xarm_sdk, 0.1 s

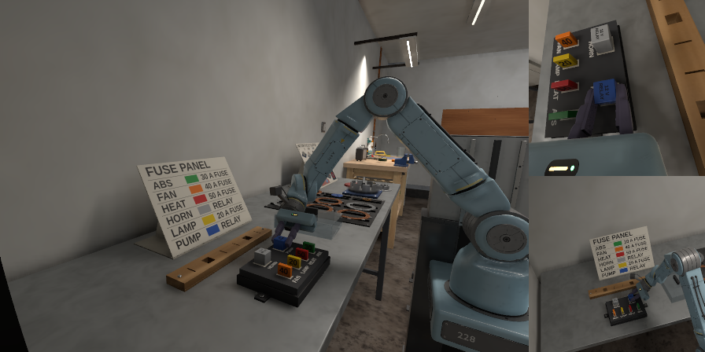R 273 -468 55, 83 -1 -55, -1 -100 -1, 26. Base. Camera 842 -182 323, -85 -49 -16, -50 86 2
arm.set_servo_cartesian([272.9, -468.4, 54.7, -179.2, -56.4, -1.5])
arm.set_gripper_position(312)
base.move(0.0, 0.0, 0.0)

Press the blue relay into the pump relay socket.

arm.set_servo_cartesian([272.9, -468.4, 54.6, -179.2, -56.4, -1.5])
arm.set_gripper_position(0)
base.move(-0.1, 0.0, 0.0)
